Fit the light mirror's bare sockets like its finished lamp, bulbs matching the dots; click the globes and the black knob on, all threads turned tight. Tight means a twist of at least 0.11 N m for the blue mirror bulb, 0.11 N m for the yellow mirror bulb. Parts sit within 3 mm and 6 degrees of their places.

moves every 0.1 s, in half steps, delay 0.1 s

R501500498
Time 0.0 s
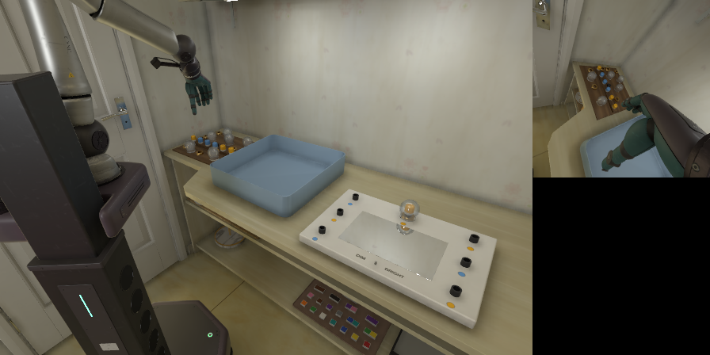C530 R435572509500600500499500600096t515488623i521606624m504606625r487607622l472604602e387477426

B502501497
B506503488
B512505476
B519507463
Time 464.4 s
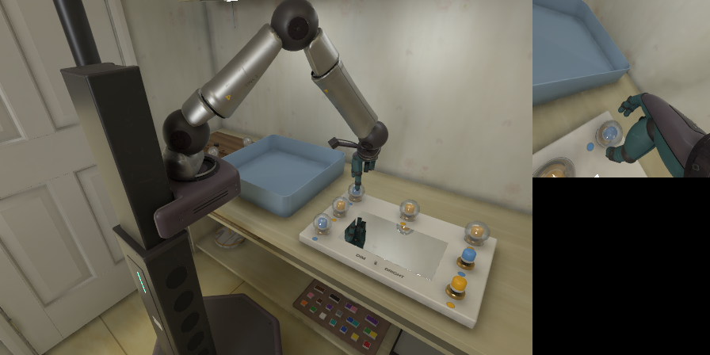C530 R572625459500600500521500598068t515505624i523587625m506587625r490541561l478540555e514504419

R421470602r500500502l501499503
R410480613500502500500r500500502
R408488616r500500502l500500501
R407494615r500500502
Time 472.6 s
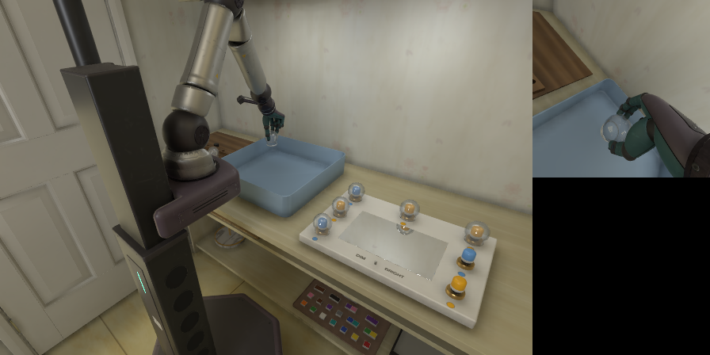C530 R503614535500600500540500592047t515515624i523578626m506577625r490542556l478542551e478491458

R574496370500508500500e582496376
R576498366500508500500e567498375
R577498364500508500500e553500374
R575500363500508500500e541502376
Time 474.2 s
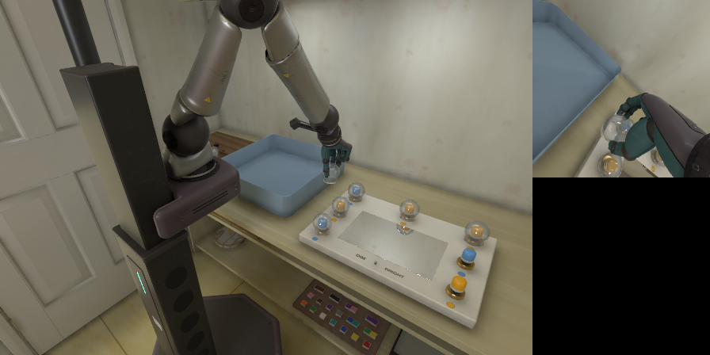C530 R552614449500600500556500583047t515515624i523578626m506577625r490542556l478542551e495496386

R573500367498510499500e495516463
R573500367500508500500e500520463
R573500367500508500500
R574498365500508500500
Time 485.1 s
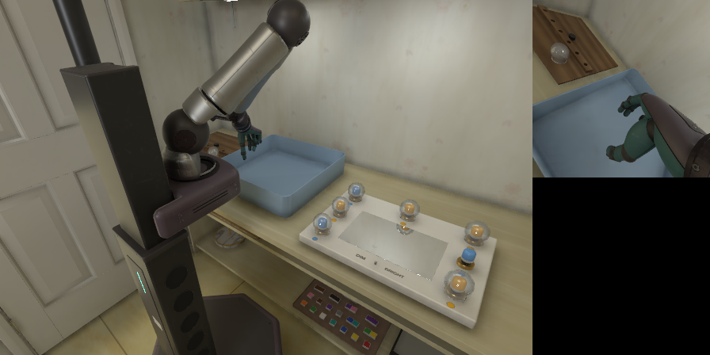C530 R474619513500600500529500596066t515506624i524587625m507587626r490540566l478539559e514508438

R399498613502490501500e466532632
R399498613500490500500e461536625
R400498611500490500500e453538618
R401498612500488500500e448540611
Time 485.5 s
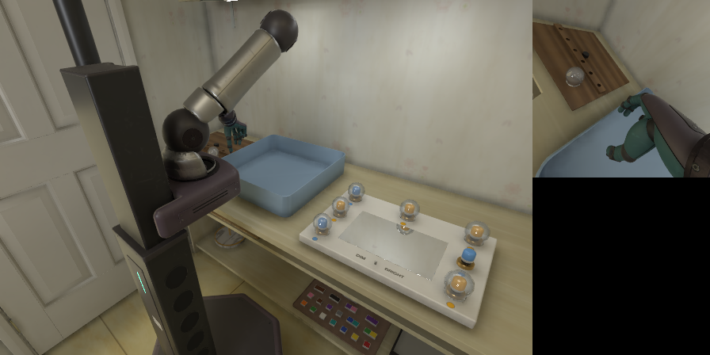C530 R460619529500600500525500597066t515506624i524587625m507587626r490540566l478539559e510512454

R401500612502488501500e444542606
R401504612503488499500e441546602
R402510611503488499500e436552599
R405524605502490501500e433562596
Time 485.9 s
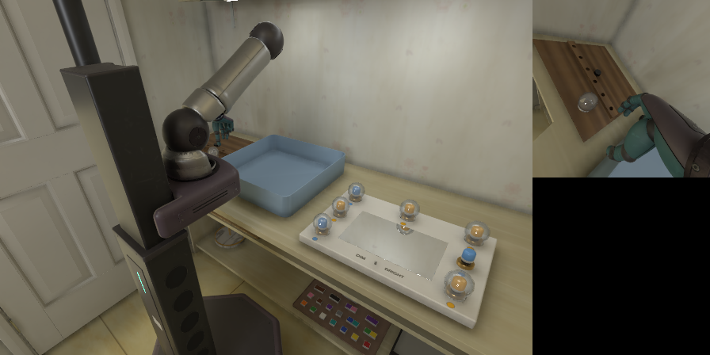C530 R445620547500600500518500598066t515506624i524587625m507587626r490540566l478539559e502518471

R414536599500490500500e436568588
R435548572
R459550546502494501500
R479538521
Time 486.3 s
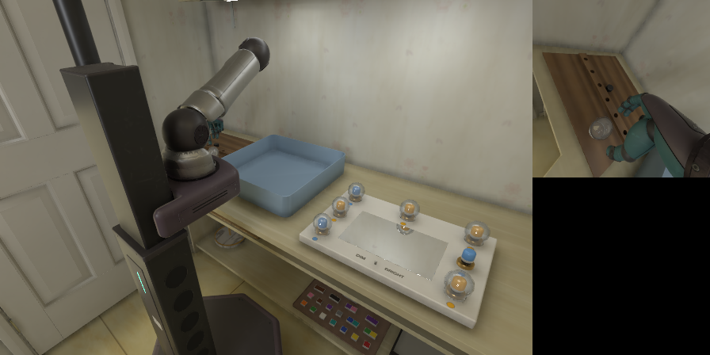C530 R432626562500600499513501599066t515506624i524587625m507587626r490540566l478539559e492528486

hold
hold
hold
hold
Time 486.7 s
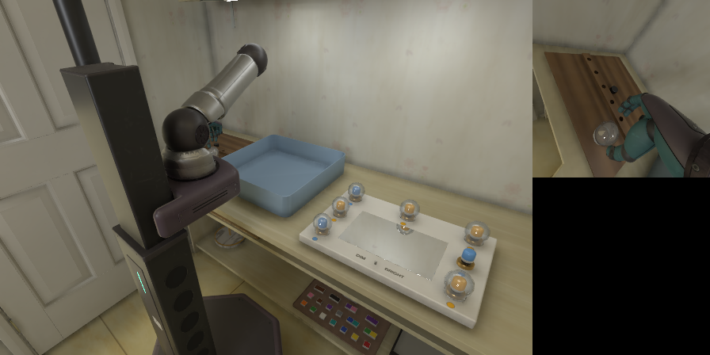C530 R430630564500600500512500599066t515506624i524587625m507587626r490540566l478539559e490532489

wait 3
R503498495
hold
R503498495
hold
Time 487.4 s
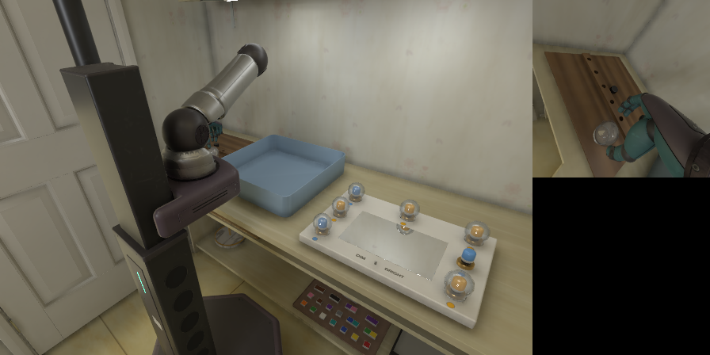C530 R430630564500600500512500599066t515506624i524587625m507587626r490540566l478539559e490532489

hold
R499528497
R497554496
R497568496
R499560497501500498500
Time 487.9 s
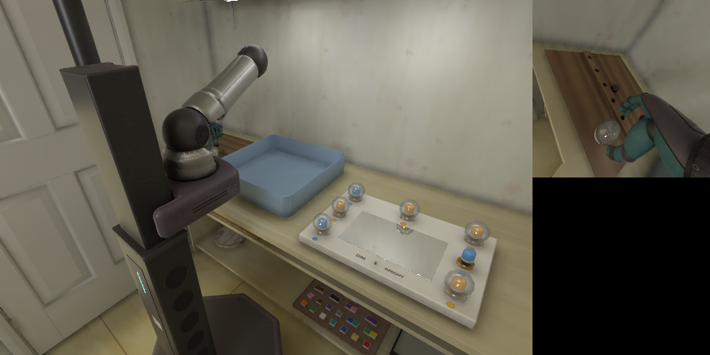C530 R430635564500600500512500599066t515506624i524587625m507587626r490540566l478539559e489536491

R499538497
R502520496
hold
hold
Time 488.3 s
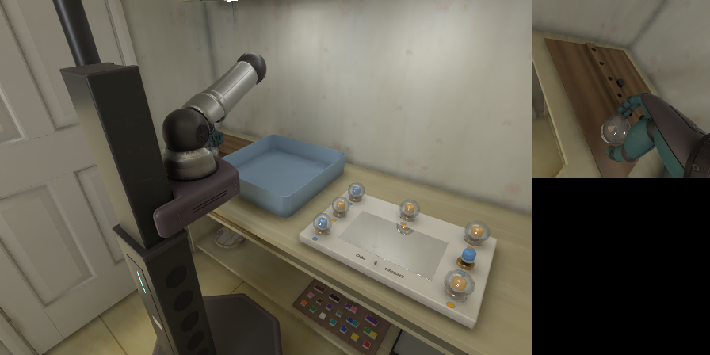C530 R430641564500600500512500599066t515506624i524587625m507587626r490540566l478539559e489539492

hold
hold
Rt500505500i500495500m500495500
hold
Rt500505500i500495500m500495500
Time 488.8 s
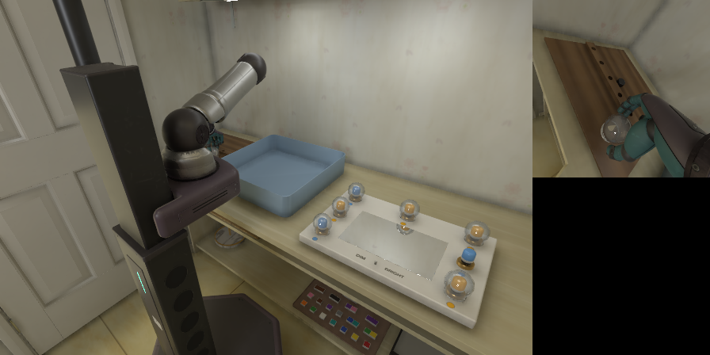C530 R430642564500600500512500599061t515509624i524584625m507585626r490540566l478539559e489539492

Rt500504500i500495500m500494500
Rt500504500i500495500m500494500
Rt500504500i500495500m500494499
Ri500498500m500497499
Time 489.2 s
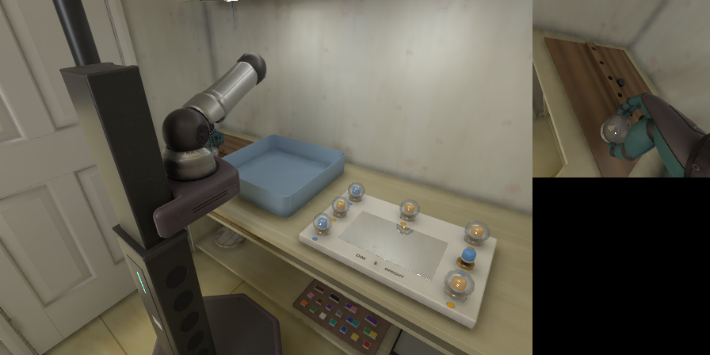C530 R430642564500600500512500599052t515512625i524579626m507578626r490540566l478539559e489539492

Rt501517498i499493499m499492498r500501498l501500499
Rt502529494i498488498m499487496r500500497l501500497
Rt502533492i498485497m499485495r500500497
Rt502533492i499483497m500483495r500500497l501500497
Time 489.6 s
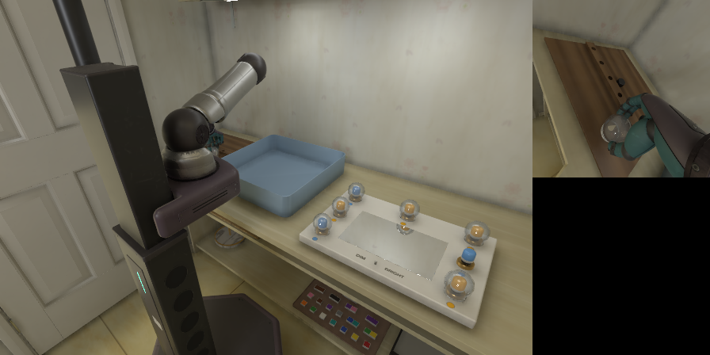C530 R430642564500600500512500599049t515514624i523578625m506578625r490540564l479540557e489539492

R499496497r500500497
R499486497r500500497l500500498e504500497
R499472497r500500497l500500498
R506446494500502500500
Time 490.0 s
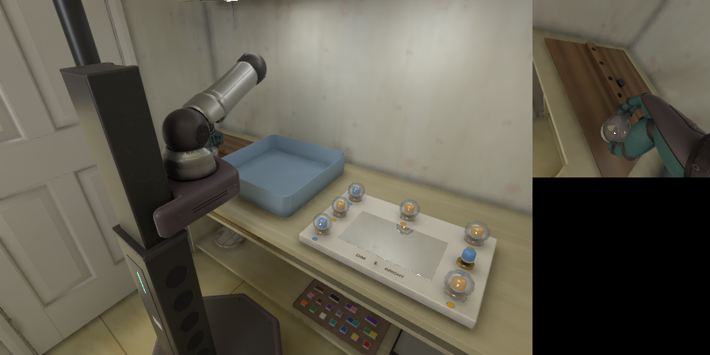C530 R430641564500600500512500599048t515514624i524577625m506577625r490540560l479540554e489539492

R512416486500506500500r500501498l500501498
R527396472500510500500
R545388452500512500500e535414437
R567400432500514500500r499501498l500501499e549414420
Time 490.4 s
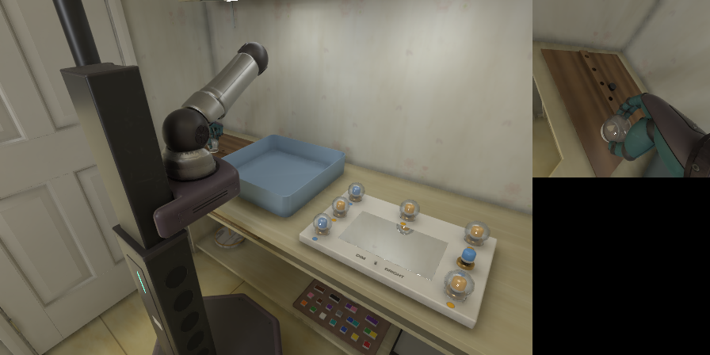C530 R433628561500600500515500599048t515514624i524577625m506577625r490541558l479541552e490531488

R585420417500514500500e556420407
R596444405500516500500e557428401
R603466399498516499500r500502499e554438397
R606482394498516499500e554448395
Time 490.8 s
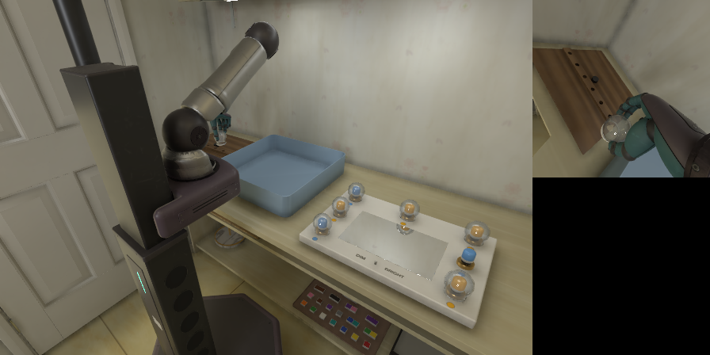C530 R448615547500600501525499597048t515514624i524577625m506577625r490542556l478541551e501516470

R607492392498516499500
R607496392500514500500
R607498392500514500500e537460383
R607498392499514502500e533464379
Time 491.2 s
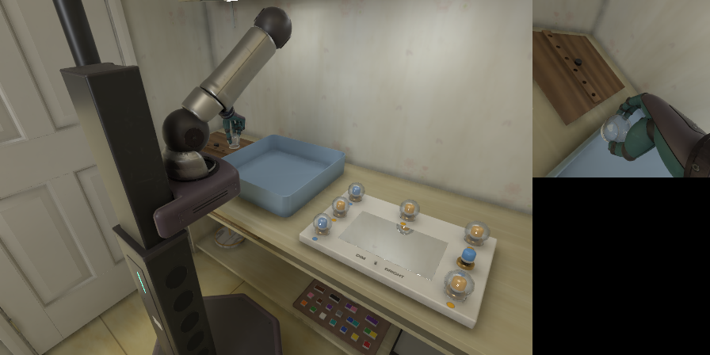C530 R463614532500600501532499595048t515514624i524577625m506577625r490543556l478541551e506510457

R608498391497516501500e525466377
R608498391498516499500e515468373
R607500392500516500500e506470373
R607500392500516500500e496472370
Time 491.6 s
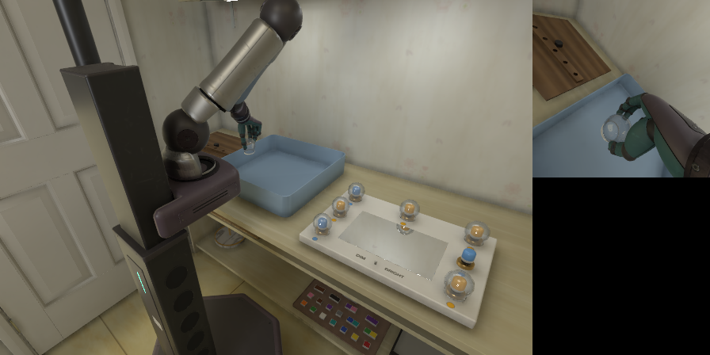C530 R483614513500600500541500591048t515514624i524577625m506577625r490543556l478541551e511503432

R607500392500516500500e486472371
R607500392498514499500e477474376
R607500392498514499500e467476381
R607500392498516499500e461478389
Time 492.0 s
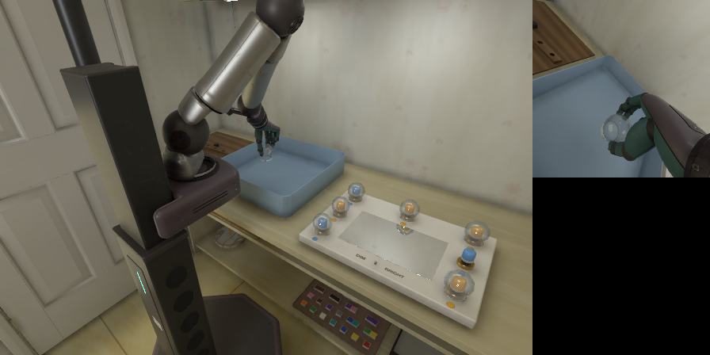C530 R498614498500600500547500588048t515514624i524577625m506577625r490543556l478541551e510500417

R607498392500516500500e455478400
R607498392500516500500e451480411
R607498392500516500500
R607500392500516500500
